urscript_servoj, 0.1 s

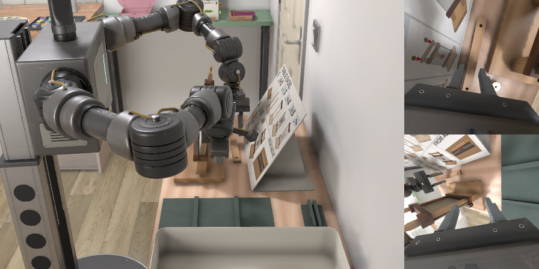R joints 100 55 -99 124 -47 15 -10, 453 -168 169, 4 64 -76, -5 -76 -65, 60. L joints 97 31 -113 100 -52 10 69, 534 150 44, -1 -34 -94, -100 2 0, 34. Torso joints 656. Base. Camera 349 -1348 840, 4 88 -47, 100 -7 -3
servoj([1.7526, 0.9560, -1.7257, 2.1709, -0.8157, 0.2541, -0.1790]) # right
rq_move(117) # right
servoj([1.6918, 0.5451, -1.9665, 1.7374, -0.9001, 0.1832, 1.1962]) # left
rq_move(177) # left
set_torso([0.656])
set_base([0.000, 0.000, 0.0000])

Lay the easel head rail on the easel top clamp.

servoj([1.7548, 0.9565, -1.7248, 2.1717, -0.8166, 0.2560, -0.1778]) # right
servoj([1.6635, 0.5175, -1.9950, 1.7190, -0.8591, 0.1593, 1.1974]) # left
set_torso([0.655])
set_base([0.000, 0.000, -0.0002])
